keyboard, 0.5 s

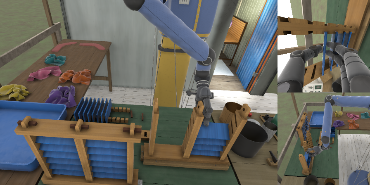R 335 575 558, -5 56 -83, 3 83 56, 11, tips 0 -16 176, 15 17 178, -15 17 178. Base. Camera 1613, 2 59 81, 100 -4 0

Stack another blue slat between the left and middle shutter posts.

> a10 r23 w47 i1 e2 l1 z2 thumb 0 -1 0
